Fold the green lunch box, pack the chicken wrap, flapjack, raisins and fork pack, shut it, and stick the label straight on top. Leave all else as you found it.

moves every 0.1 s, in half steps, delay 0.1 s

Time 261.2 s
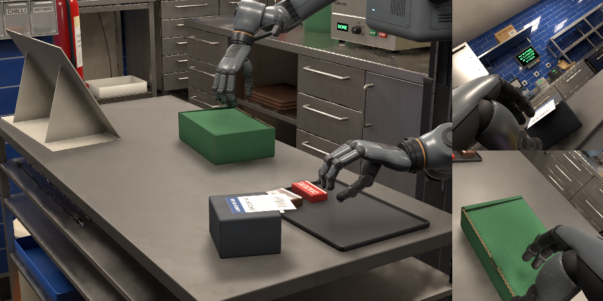C517 R512611720516598508436517425053t517513623i527583625m506582625r484581621e548571820 L551616563431572487570570514030t517476623i526430624m506430624r485430621e659568628

R442482582490442509500t500504500i500495500m500495500r500495500 L431508489498500499500
R440484581490440509500i500495500m500495500r500495500 L433502488
R439486578490440509500t500503500i500495500m500495500r501494500 L438504486
R439484578490440509500t500503500i499494500m500495500r501494500 L445502487
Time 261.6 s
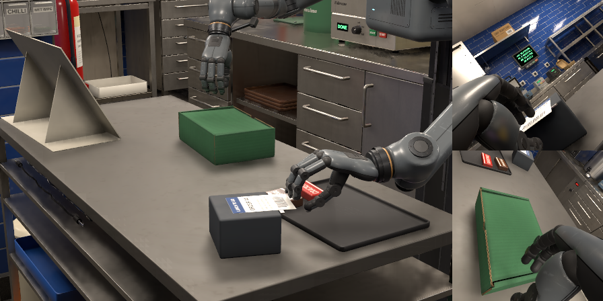C517 R498607738506600505475506403041t517518623i526576625m506574625r485574621e549561832 L534619561431572487571570513030t517476623i526430624m506430624r485430621e641571627

R450486568492450508500t500504500i499494500m500495500r501494500 L452500490
R471490542494468504500t500504500i499494500m500495500r501494500 L461498494
R487496519497484501500t500504500i499494500m500495500r501494500 L474498495
R498500505t500504500i499494500m500495500r501494499 L488500497
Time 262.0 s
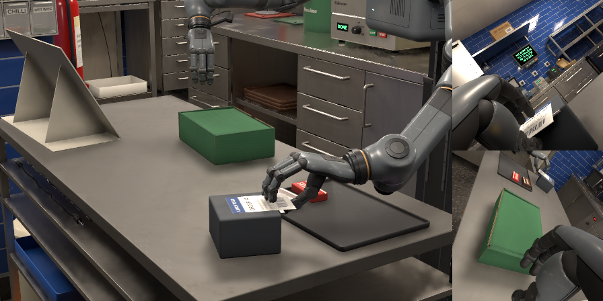C517 R489604750500600500505500400030t517522623i525569625m506568625r486567621e549557835 L524620559432572487571570513030t517476623i526430625m506430624r485430621e627571628

Rt500504500i499494500m500495500r501494499 L497500497
Rt500504500i499494500m500495500r501494500
Rt500505500i499494500m500495500
R500500500t500505500i499494500m500495500r500495500
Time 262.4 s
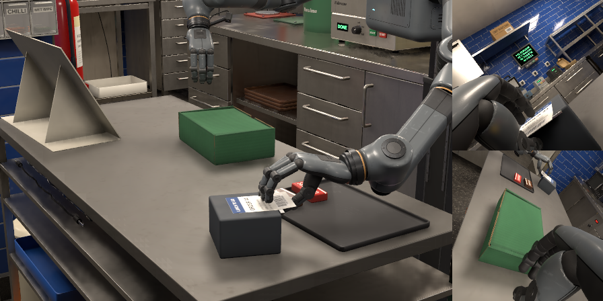C517 R489604750500600500506500400018t517526624i525561625m506561625r486559621e548557834 L523620558432572487571570513030t517476623i526430625m506430624r485430621e624571629

Rt500505500i499493500m500494500r501494500
Rt500505500i499493500m500494500
Rt500505500m500494500r500496500
Rt500505500i500497499
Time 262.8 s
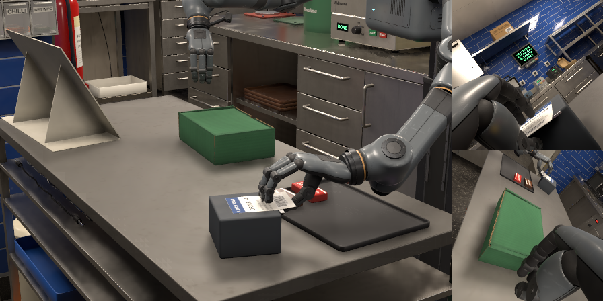C517 R488604750500600500506500400005t517533624i524554626m506554625r487553621e548557834 L523620558432572487571569513030t517476623i526430625m506430624r485430621e624571629

Rt500505500 L502498501t500495500i500504500m500505500r500505500
Rt500505500 L504498502
Rt500505500 L504498502i500504500m500505500r500505500
Rt500501500i500499500 L504498500t500497500i500504500m500505500r500505500
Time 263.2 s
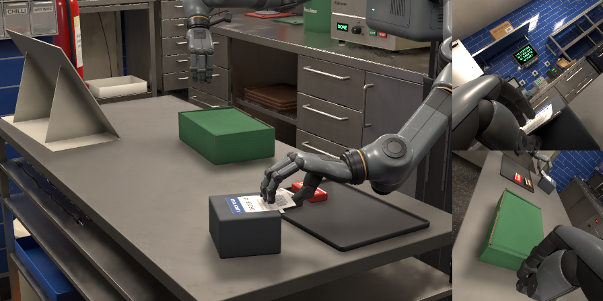C517 R488604750500600500506500400000t517538624i524552625m506551625r487551621e548557834 L523620558432572487571569513022t517472623i525433625m506434625r486434621e625571628

Rt501511496i499493497m500497498 L504496500t500497500i500504500m500505500r500505500
Rt503523490i499486494m500493496 L504498502t500497500i500505500m500505500r500505500
Rt503525489i499485493m500493496 L504498502t500496500i500505500m500505500r500505500
Rt503515494i499490496m500496498 L504500502t500496500i500505500m500505500r500505500
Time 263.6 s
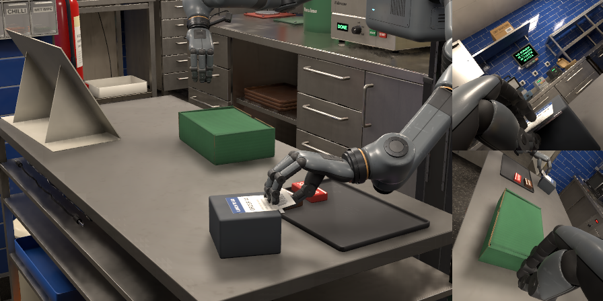C517 R488604750500600500506500400000t516543622i524551624m506550624r487551621e548557834 L524619559432572487571569513013t517469623i525439625m506440625r486440621e627571628

Rt502506497i500495498m500499499 L504500502t500496500i500505500m500505500r500505500
Rt501499500i500499500m500501501 L504500502t500501500i500505500m500505500r500505500
L504500500i500505500m500501500r500505500
Rt500500499 L506502501t500499500i500503500m500502499r500504500
